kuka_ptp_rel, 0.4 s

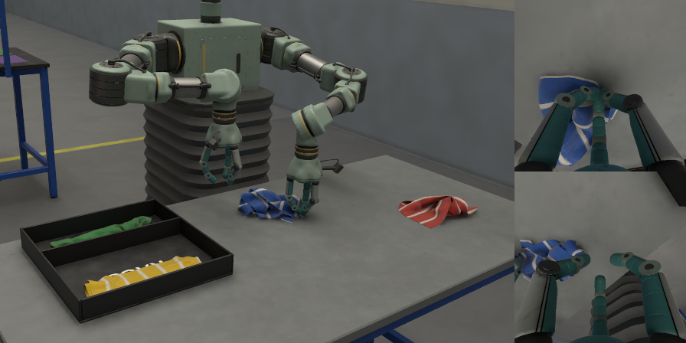R joints 88 44 -95 127 -128 104 40, 391 -180 100, 0 0 -100, -98 -19 0, 34, tips 0 -25 147, 22 12 147, -22 12 146. L joints 81 7 -96 77 -127 97 48, 525 -16 20, 0 0 -100, 99 12 0, 0, tips 0 4 146, 6 -3 145, -4 -5 145. Torso joints 395. Base. Camera 1636 -984 655, -76 56 -34, 58 81 4

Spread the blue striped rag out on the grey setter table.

R: GRIP(34.4)
L: PTP_REL {A1 2.32, A2 2.93, A3 1.35, A4 0.41, A5 1.36, A6 1.92, A7 1.61}
L: GRIP(31.6)
